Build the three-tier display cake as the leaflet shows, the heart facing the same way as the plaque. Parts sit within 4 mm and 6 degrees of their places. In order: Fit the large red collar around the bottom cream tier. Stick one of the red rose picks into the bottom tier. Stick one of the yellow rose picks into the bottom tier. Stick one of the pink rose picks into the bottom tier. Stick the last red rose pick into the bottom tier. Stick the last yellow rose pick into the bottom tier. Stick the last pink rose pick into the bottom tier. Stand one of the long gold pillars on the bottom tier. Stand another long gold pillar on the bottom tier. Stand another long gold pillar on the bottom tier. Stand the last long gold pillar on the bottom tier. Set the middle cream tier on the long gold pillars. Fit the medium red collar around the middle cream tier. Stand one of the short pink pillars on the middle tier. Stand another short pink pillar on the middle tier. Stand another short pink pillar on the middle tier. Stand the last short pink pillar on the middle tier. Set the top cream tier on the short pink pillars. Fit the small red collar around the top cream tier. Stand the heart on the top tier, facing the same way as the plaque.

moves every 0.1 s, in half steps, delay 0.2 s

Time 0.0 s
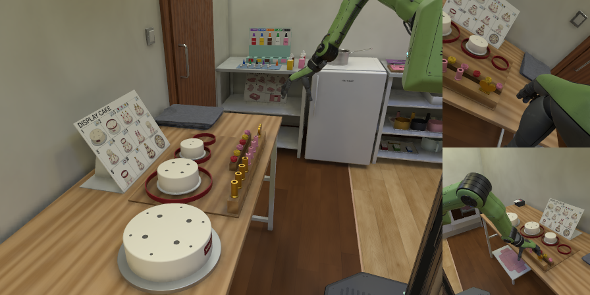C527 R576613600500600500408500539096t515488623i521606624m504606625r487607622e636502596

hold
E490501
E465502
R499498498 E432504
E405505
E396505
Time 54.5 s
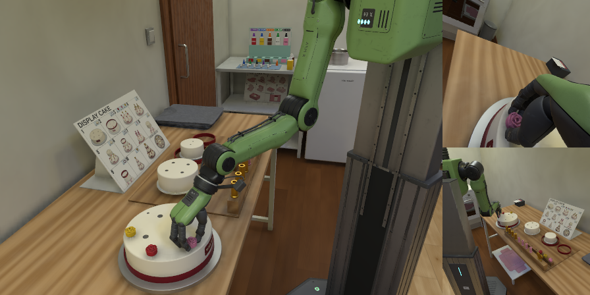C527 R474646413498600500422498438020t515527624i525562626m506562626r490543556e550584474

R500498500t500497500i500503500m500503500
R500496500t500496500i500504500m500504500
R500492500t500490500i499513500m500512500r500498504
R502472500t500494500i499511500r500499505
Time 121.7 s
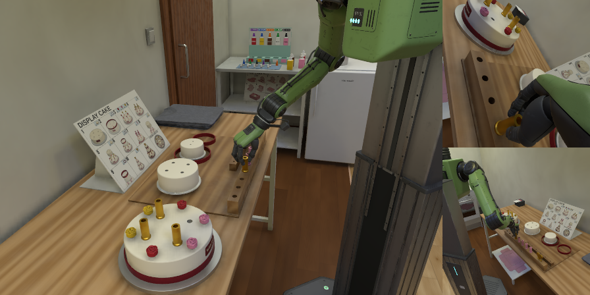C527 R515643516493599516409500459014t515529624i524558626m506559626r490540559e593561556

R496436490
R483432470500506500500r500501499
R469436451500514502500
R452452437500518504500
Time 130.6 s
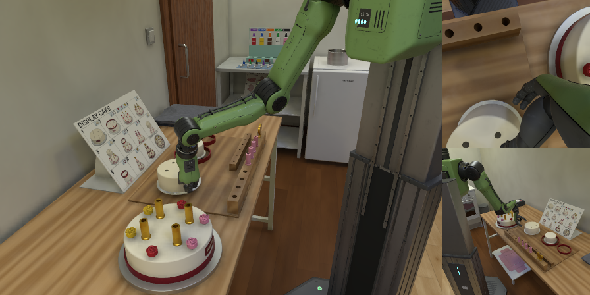C527 R463646496462558572525581448067t515506625i524588625m506587626r490540566e535579501

hold
hold
R495512505500500502500
R493526511500498502500
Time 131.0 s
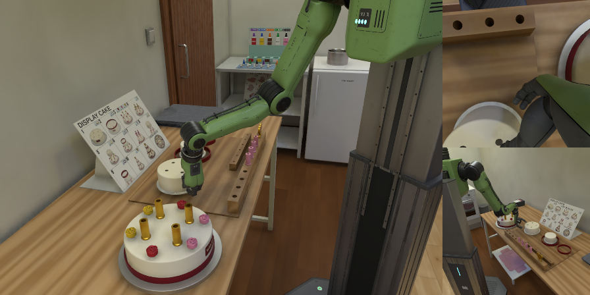C527 R464650497457558569529581450067t515506625i524588625m506587626r490540566e537580502

R492532513
R493530511500498500500
R493522511500500500500
R494512511
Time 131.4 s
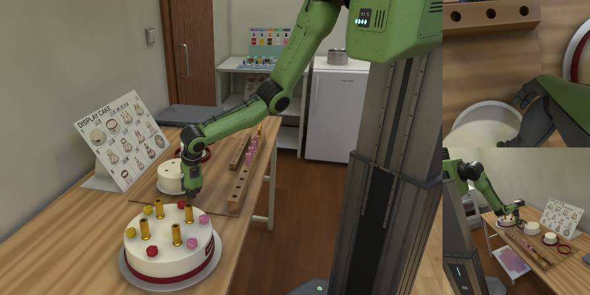C527 R463654499456558569529582450067t515506625i524588625m506587626r490540566e536580501

R497506506
R498504502500500500500t500502500
hold
Rm500502500
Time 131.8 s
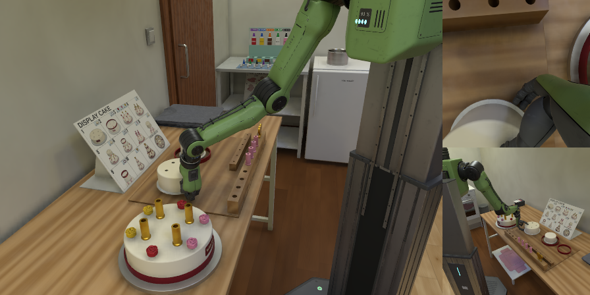C527 R462657501456557569528582450068t515505624i524588625m506587626r490540566e534579501

Rt500501500i500496500m500496500
Rt500501500i500488500m500488500
Rt500501500
Rt500503501i499501500m500500499
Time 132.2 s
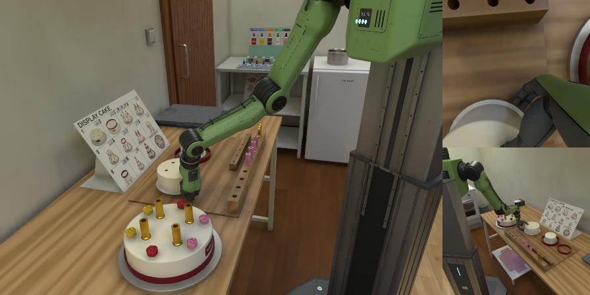C527 R462657500456558569528582450066t515503624i524585625m506584625r490540566e533579500

Rt500512501i499502500m500501499r500501499
Rr500501498
R502498500t500513500i500497500m500497500r500500497
Ri500495499m500494499r500500497
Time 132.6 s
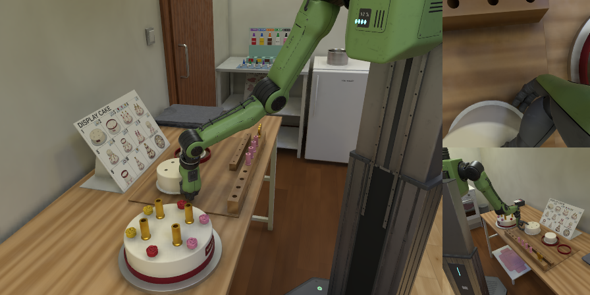C527 R461657501456558569528582450064t515503625i523583626m506581625r490540565e533579500

Rt500513500i500494500m500493499
Rt501514500r500501498
Rt501516500m500493499
Rt501517499i499495499m500492498
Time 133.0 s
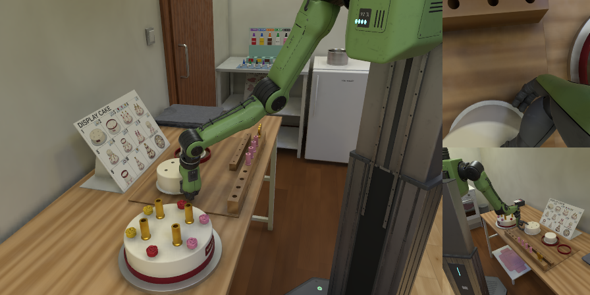C527 R461657501456558569528582450062t515504625i524581625m506581625r490541562e533579500

Rt501518499i499494499r500500499
Rt501520499m499491498
hold
Rt501522499i500493500m500490498r500500499
Rt502523498r500501498
